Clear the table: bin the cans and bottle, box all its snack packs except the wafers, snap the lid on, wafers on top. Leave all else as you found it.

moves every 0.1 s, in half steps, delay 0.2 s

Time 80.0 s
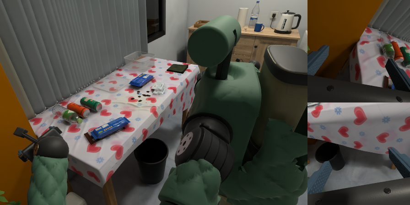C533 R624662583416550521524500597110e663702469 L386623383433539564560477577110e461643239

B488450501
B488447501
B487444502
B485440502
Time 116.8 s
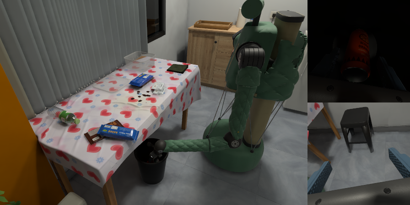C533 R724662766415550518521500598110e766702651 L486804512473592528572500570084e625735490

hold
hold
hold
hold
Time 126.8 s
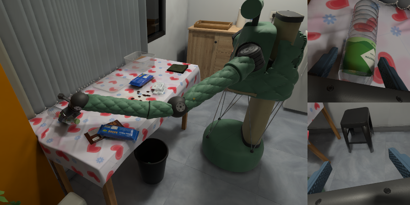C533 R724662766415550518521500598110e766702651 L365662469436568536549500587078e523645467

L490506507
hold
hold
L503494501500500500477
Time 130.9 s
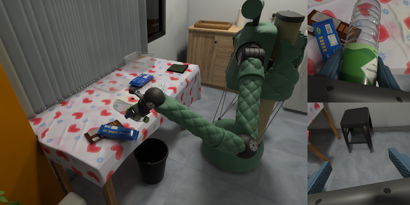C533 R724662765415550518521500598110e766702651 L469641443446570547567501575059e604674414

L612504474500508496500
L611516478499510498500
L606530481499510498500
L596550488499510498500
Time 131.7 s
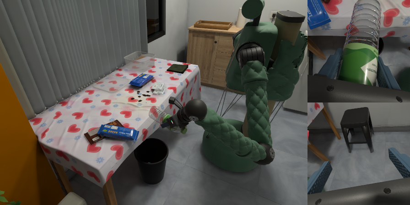C533 R724662765415550518521500598110e766702651 L512654434454571553575500566059e635695424

L516608519500508500500e563528530
L508610521500506500500e551528533
L501606522500506500500e536532538
L501606522500506500500e530532539
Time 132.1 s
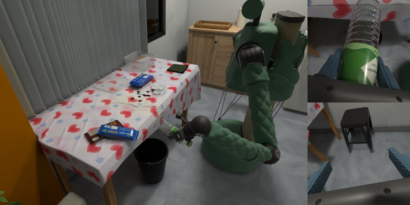C533 R724662765415550518521500598110e766702651 L518676437456571555579500561059e647703432

L499608522500506500500e528532540
L499606521500504500500e524528537
L499608522500504500500e524526537
L499608522500506500500e520526537
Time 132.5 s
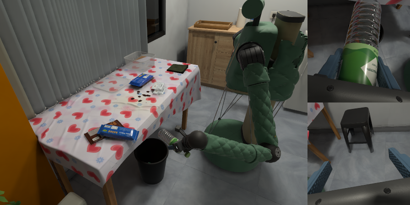C533 R724662765415550518520500598110e766702651 L518700442459571558581500558059e653710440

L499606522500506500500e516524534
L499604522500506500500e514522533
L499606522500506500500e511520532
L498606528500504500500e505522533
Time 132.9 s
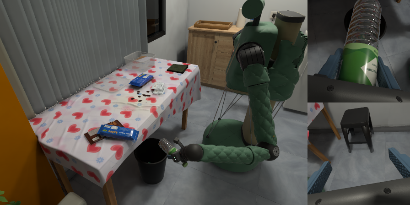C533 R724662765415550518520500598110e766702651 L518723446461570560584500554059e657715448

L492604535500504500500e501522535
L484596545500504500500e492522535
L475588556497504499500e483524535
L469574570497504499500e476526538
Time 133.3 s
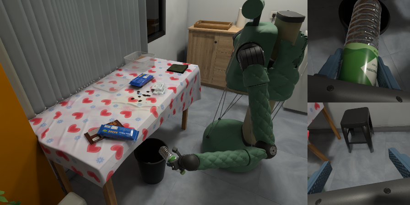C533 R724662766415550518521500598110e766702651 L517745453463570562586500551059e656719455

L461558581e470526539
L454542590497502499500e465524539
L451528592497500499500e460522537
L446518596497500499500e456522538
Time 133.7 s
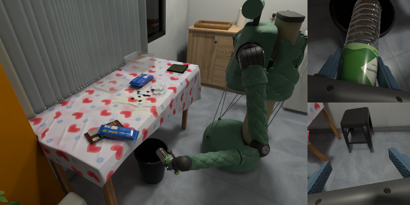C533 R724662766415550518521500598110e766702651 L510760468465570562587500549059e650725463

L447514594497500499500e454520539
L447518594494500496500e452518538
L448524591488500494500e447514534
L452536585481500489500e444512531
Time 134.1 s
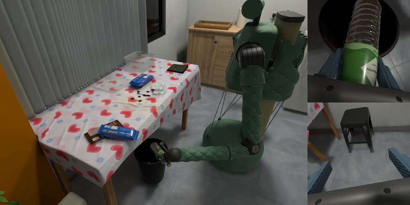C533 R724662766415550518520500598110e766702651 L498765489466572560587500549059e640729471

L456548576475500485500e438508527
L465558563470500483500e439504525
L476566547467500482500e443502520
L486574527467498482500e450500515
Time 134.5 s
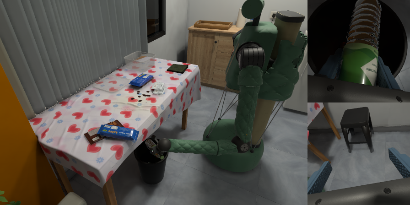C533 R724662766415550518521500598110e766702651 L488774506473583549587500548059e627731478

L493582512465500481500e453498513
L497584504467500482500e451490494
L499582503467500482500e443478469
L499568498473500486500e443472458
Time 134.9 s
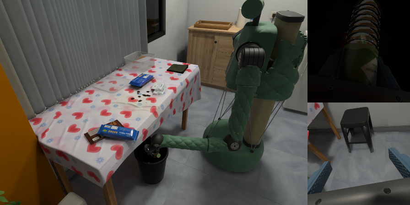C533 R724662766415550518520500598110e766702651 L486791512485595527587500549059e617730480

L501548497481500489530e454474464
L502526499490500494500e471482476
hold
hold
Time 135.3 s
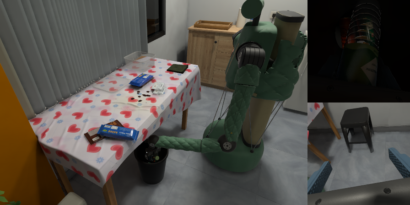C533 R724662766415550518520500598110e766702651 L486805511495599509587500549059e606725472

hold
hold
hold
hold
L499500498
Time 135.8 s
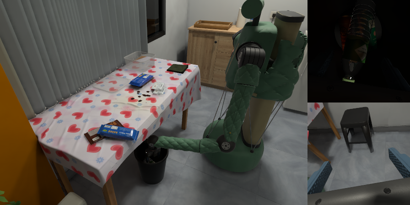C533 R724662766415550518521500598110e766702651 L486805511495600508587500549089e606725472

hold
hold
R497498499 L500496500
R479496499 L500480500506500504500
R455492499499498498500 L500462500513500509500
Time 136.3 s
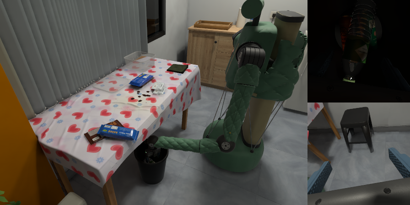C533 R724662766415550518521500598110e766702651 L485805511495600508587500549089e606725472

R428488498501496497500 L501438497521500512500
R408488497500496496500 L501422497527500516500e544498472
R397486498500496496500 L500414496531500519500e551500476
R391484498498494496500 L504412494534500520500e552498475
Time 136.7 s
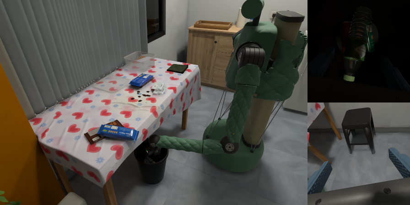C533 R710661766416552516519500598110e764703655 L485794511487597522587500549089e613724467

R394486499498496496500 L509416482533500518500e553494473
R391486498501496497500 L518422467533500518500e560494472
R390484497501496497500 L527432450534500520500e570492469
R393484498500494496500 L537442434533500518500e574490469
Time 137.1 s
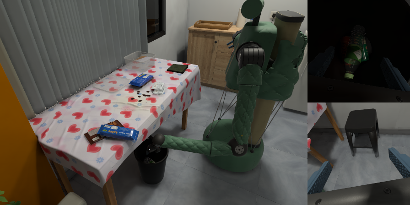C533 R683658766417555513515500599110e761704664 L488775507474585546587500549089e625723461

R392484496500494496500 L546450419527500514500e573484468
R391486494498494496500 L549460413519500511500e567482468
R389484490499494498500 L553472406512500506500e562478466
R393486489501494497500 L553478406506500504500e554476465
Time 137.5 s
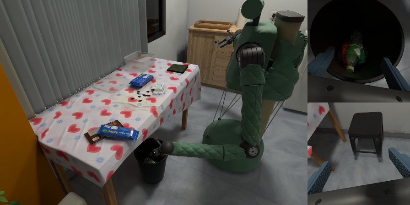C533 R662655765419558509511500599110e757704678 L496766492467574559587500549089e640720454

R397486482500494496500 L549476408504500503500e550474465
R395484479500494496500 L548470409503500501500e547472464
R392484473501492497500 L545456408503498501500e545470463
R396486472501490497500 L539444418503496501500e540470468
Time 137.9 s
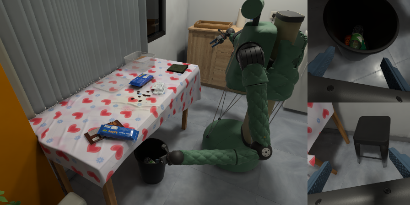C533 R639652762420560505507500600110e752701694 L507761472465571561587500549089e651715447

R399486468501490497500 L528428429503494501500e532470469
R396484463500490496500 L520412435500492500500e525470468
R401486458500490496500 L508404447500490500500
R402486456501488497500 L499400461500490500500
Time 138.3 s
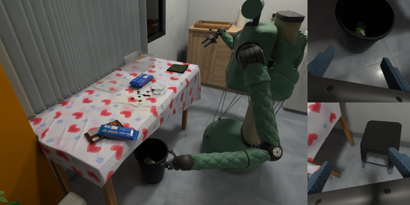C533 R614650754422563499499499600110e744696711 L513744455461570560584500554089e659708440

R402486451499488498500 L495394467500490500500
R405484448499488498500 L493390472500488500500e496476473
R406484442501486497500 L493390475500488500500e492480477
R407486440501486497500 L493390475500490500500e488478475
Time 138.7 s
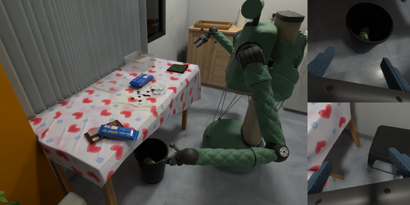C533 R595648745424564493491500600110e734689728 L512725449457570557580500560089e659703433

R411486438499486498500 L492392473500490500500
R413486437499486498500 L492394473500488500500
R412486435501486497500 L492390473500488500500
R412486435501486497500 L493394475500490500500
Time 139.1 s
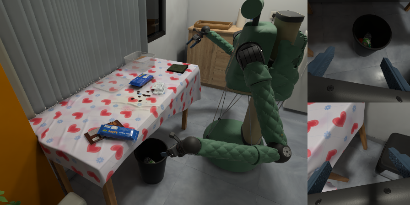C533 R575645732427566486481500598110e721677745 L511702443453571553575500566089e657697427

R416484438499486498500 L492400477501490502500
R419486441499486498500 L492410479501490502500
R436488453500488500500 L497432484500494500500
R452490465500492500500 L499458489500496500500e485492492
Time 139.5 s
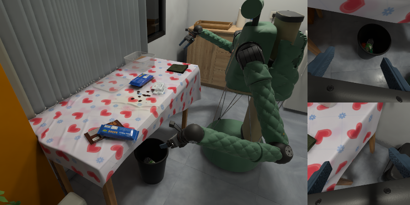C533 R557643719430569479471500596110e705658762 L509681438449571549569500572089e652691421

R462490471500494500500e460436532 L500474496
R465490477500494500500e461432530 L500480496
R465492477500494500500e455456521 L500482496500498500500
R467494476500494500500 L501490497
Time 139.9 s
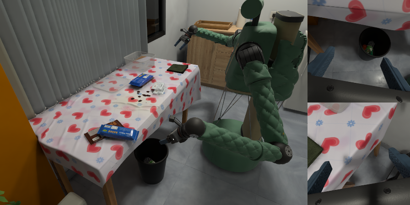C533 R547642712432569476467500594110e696643770 L508675436448571548568500573089e650689420

R472492478498494501500
R486494489
R496496497
hold
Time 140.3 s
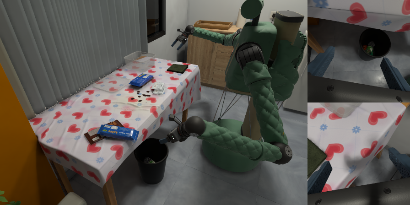C533 R542641708433569473463500593110e687644771 L508674436448571548567500574089e650689419

hold
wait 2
R504496500
hold
hold
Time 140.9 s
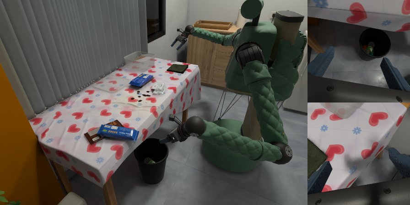C533 R541641708433569473463500593110e687644770 L508674436448571548567500574089e650689419

hold
R501496502 L502496499
R503490501e496490502 L502488499e497490499
R503478501e496478502 L503478501e497480499
R503466501e496470500 L503466501e498468501
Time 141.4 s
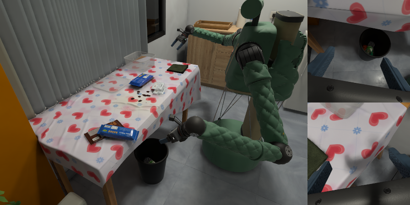C533 R542640708433569473463500593110e687643771 L508673436448571548567500574089e650689419

R503460501e495466498 L503460501e497460499
R503450501e493462499 L500450500e494454496
R503448501e491462500 L500448500e494454496
R503450501e493460499 L502448499e495454498
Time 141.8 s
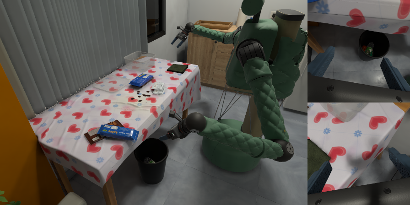C533 R542632708433569473463500593110e687635771 L508665436448571548567500574089e650681419

R503452501e494458501 L503450501e496454497
R503456501e494462501 L503454501e497458499
R502460499e495464498 L501458502e497460499
R502460499e495466498 L500458500e497458499
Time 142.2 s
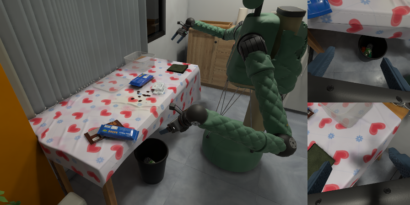C533 R542623708433569473463500593110e687626771 L508656436448571548567500574089e649671419

R503454501e495462498 L502454499e497456499
R503456501e496460500 L502456499e497456499
R504458500e496462500 L503456501e497458499
R504458500e495464498 L503456501e497458499
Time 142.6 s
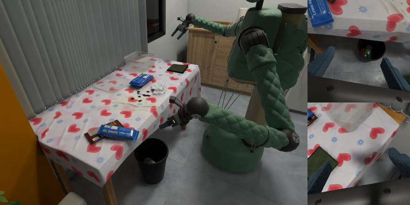C533 R541614708433569473463500593110e687617771 L508647436448571548567500574089e649663419

R503458501e493464499 L503458501e497458499
R503458501e493464499 L502458499e497458499
R503456501e493464499 L502456499e497458499
R503458501e495464498 L503458501e497458499
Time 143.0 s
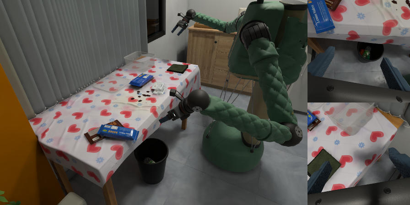C533 R542606708433569473463500593110e687608771 L508639436448571548567500574089e650654419

R503458501e493464499 L503458501e497458499
R503458501e493464499 L501456502e496458500
R503458501e493464499 L500456500e496458500
R503458501e496462500 L502458499e497458499
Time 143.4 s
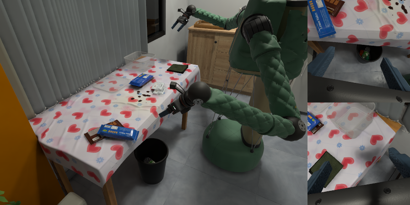C533 R542597708433569473463500593110e687600771 L508630436448571548567500574089e650645419

R503466501e497466499 L503466501e501462502
R504478498e496476497 L503478501e501472502
hold
R503496501
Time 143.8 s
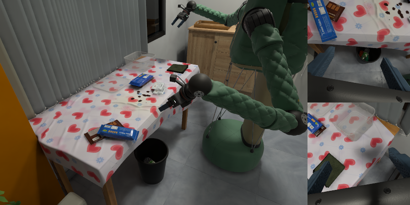C533 R542590708433569473463500593110e687592771 L508623436448571548567500574089e650638419

hold
hold
hold
R491504482502498499500
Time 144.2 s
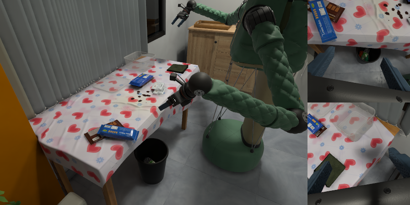C533 R542589708433569473463500593110e687591771 L508622436448571548567500574089e650638419

R479510461502494499500
R463518436501490497500
R453522420501488497500
R448524409504486498500
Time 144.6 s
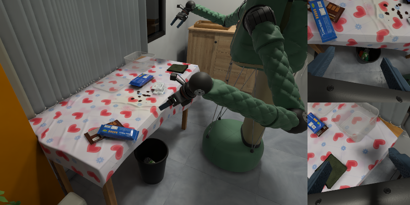C533 R537592700435570471459500591110e677600769 L508622436448571548567500574089e650638419

R448526405504486498500
R449526407501486497500
R449526407501486497500 L504494500
R450526409503486496500
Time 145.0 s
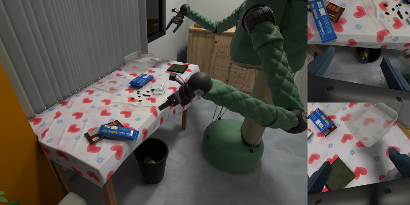C533 R525598680440572466450499587110e653615761 L508623436448571548567500574089e650638419

R450526409504486498500
R448526409502486499500
R448526409501486497500
R448526408501486497500
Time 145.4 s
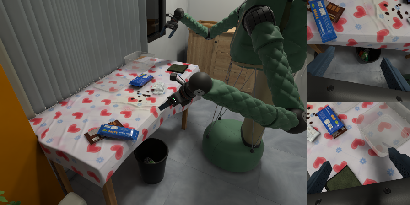C533 R514604661445574462442498581110e631623750 L508622436448571548567500574089e650638419

R449526411502488499500
R451526410502486499500
R450526409503486496500e417522427
R448526409503486496500
